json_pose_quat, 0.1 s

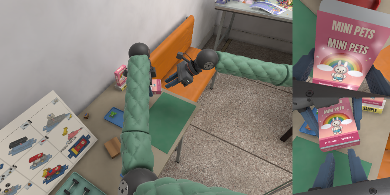R 745 -50 146, 53 54 -65, 73 -68 3, 24. L 803 11 121, -10 -14 -98, 73 -69 2, 78. Base. Camera 324 415 764, 52 -40 -75, -67 -74 -7
{"right": {"position": [0.745, -0.050, 0.146], "rotation": [0.154, -0.831, -0.366, -0.389], "gripper": 0.024}, "left": {"position": [0.803, 0.011, 0.121], "rotation": [0.045, 0.915, 0.393, -0.075], "gripper": 0.078}, "base": [0.000, 0.000, 0.000]}

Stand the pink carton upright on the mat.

{"right": {"position": [0.744, -0.051, 0.148], "rotation": [0.155, -0.830, -0.368, -0.388]}, "left": {"position": [0.803, 0.012, 0.121], "rotation": [0.047, 0.916, 0.391, -0.075], "gripper": 0.076}}
